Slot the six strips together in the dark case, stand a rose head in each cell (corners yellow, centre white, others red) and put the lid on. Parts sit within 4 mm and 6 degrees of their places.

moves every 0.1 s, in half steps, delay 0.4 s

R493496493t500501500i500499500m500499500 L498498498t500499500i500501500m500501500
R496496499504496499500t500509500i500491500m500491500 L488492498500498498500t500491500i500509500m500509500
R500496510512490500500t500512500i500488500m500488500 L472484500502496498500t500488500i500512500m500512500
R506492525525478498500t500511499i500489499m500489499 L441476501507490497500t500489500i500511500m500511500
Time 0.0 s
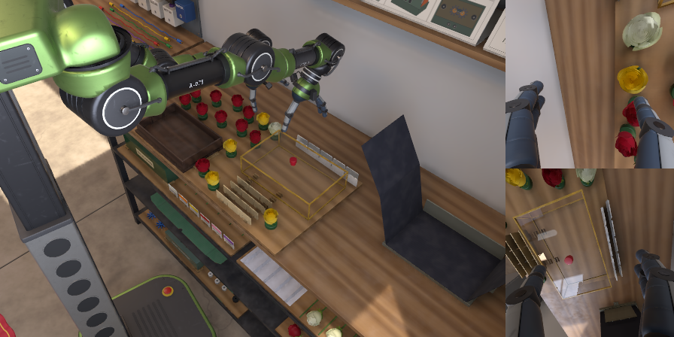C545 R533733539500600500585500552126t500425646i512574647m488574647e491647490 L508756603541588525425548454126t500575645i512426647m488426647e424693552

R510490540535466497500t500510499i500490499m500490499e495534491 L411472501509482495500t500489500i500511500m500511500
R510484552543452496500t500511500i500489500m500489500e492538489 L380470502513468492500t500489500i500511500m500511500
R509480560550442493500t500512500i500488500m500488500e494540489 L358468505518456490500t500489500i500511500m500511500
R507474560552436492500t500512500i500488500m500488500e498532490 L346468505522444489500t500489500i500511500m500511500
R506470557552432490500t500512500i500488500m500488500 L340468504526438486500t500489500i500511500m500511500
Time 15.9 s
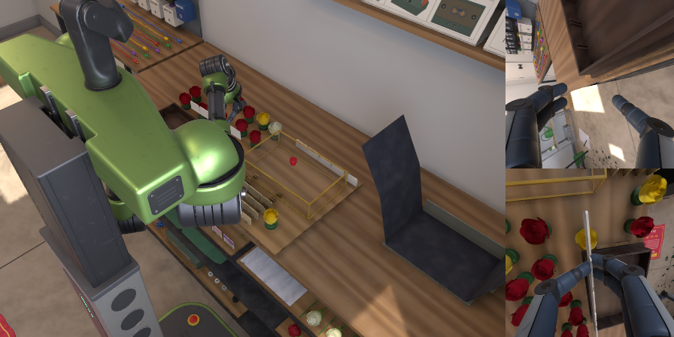C545 R466755564486598488427482434000t500495643i512508646m488508646e468720475 L381769574486562577511579439065t500542645i512460647m488460647e402757464

R463528507
R486518500
hold
R498500498502500500500
hold
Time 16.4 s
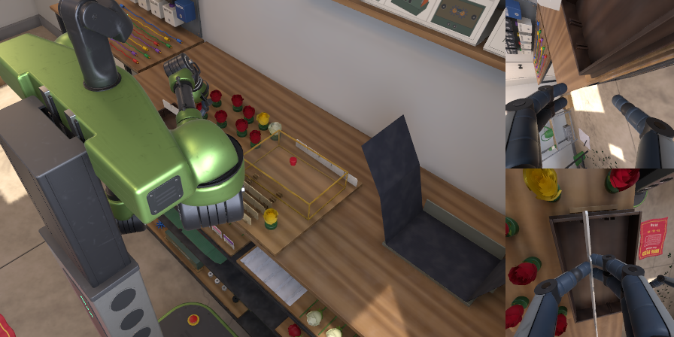C545 R441758571488599490427484433000t500495643i512508646m488508646e455709480 L381769574486562577511579439065t500542645i512460647m488460647e402757464

hold
R501498496
R505500497502500502500
R506504499503498505500
R506508499
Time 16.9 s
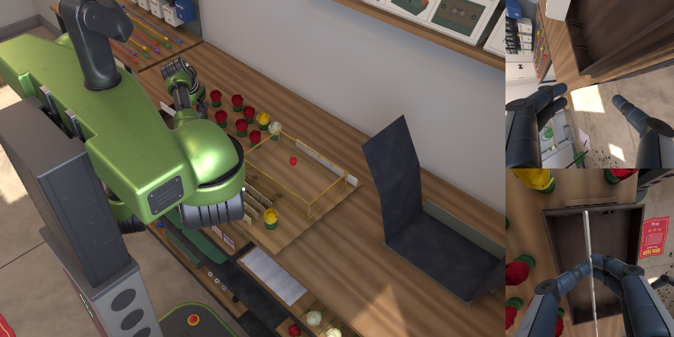C545 R439761571488599491427485433000t500495643i512508646m488508646e454708481 L382769573486562577511579439065t500542645i512460647m488460647e402757464

R504512499
R502512498500500500500
R501512496
R501512496
R499514496t500525485m500474484
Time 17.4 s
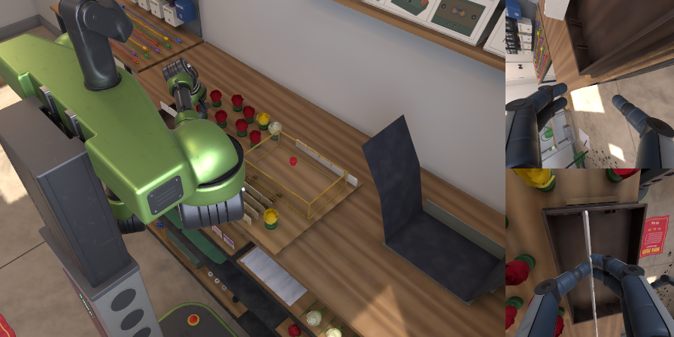C545 R440762572486599492428484433000t500495643i512508646m488508646e455710480 L381769574486562577511579439065t500542645i512460647m488460647e402757464

R501514496
R500512498
R501512496
R501512496
R501512496
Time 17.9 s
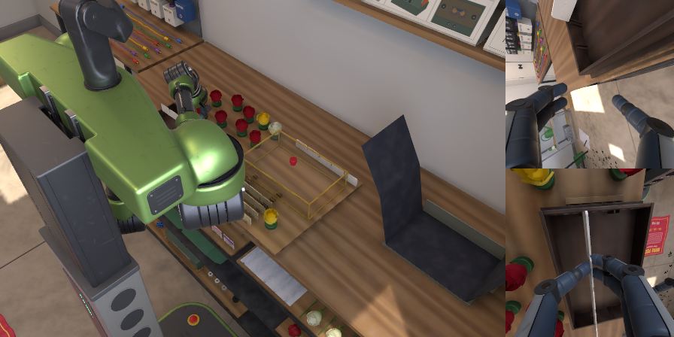C545 R440765572486599491428484433000t500495644i512508646m488508646e455710480 L381769574486562577511579439065t500542645i512460647m488460647e402757464

R501512496
R500512498
R501514496
R501514496
R501512496
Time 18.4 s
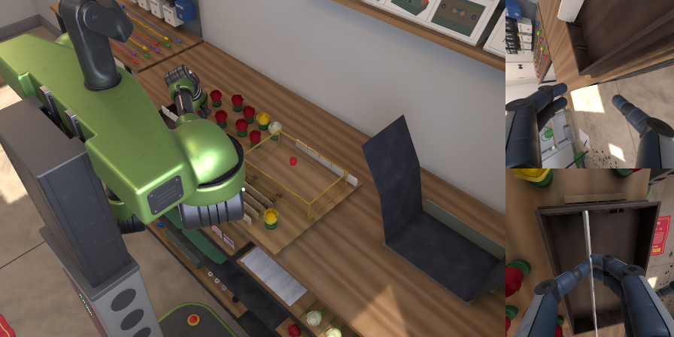C545 R440768572486599492428484433000t500495644i512508646m488507646e455710480 L381769574486562577511579439065t500542645i512460647m488460647e402757464

R501512496
R500512498
R501514496
R501512496
R499512496t500524486i500473484m500473484
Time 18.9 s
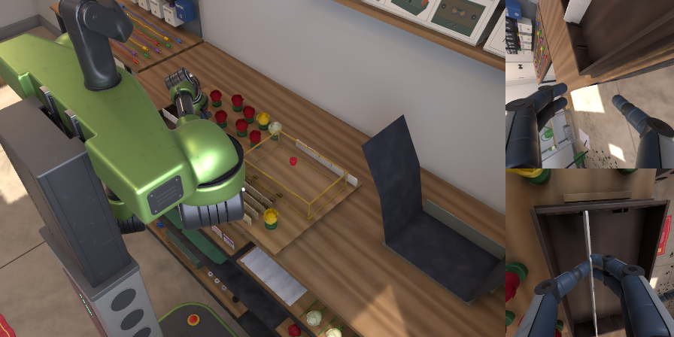C545 R440771572486599492428484433000t500495644i512508646m488507646e455710480 L381769574486562577511579439065t500542645i512460647m488460647e402757464

R499512496
R498508498
hold
hold
R501500496
